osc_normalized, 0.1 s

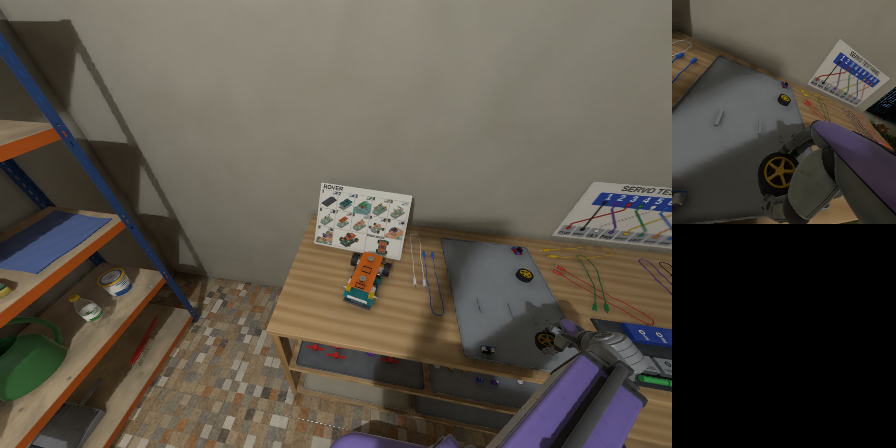R 476 -388 930, 6 12 -99, 88 -48 0, 51, tips 15 13 122, 24 78 123, 6 79 123, -8 28 65, -17 31 57. Base. Camera 39 184 1680, 75 13 -65, 17 -99 0

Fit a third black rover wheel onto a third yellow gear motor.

[0.125, 0.129, -0.001, -0.044, 0.033, 0.015, 0.23, 0.000, 0.000, 0.000, 0.000, 0.000, 0.000, 0.000, 0.000, 0.000, 0.000, 0.000, 0.000, 0.000, 0.000, 0.000, 0.000, 0.000, 0.000]
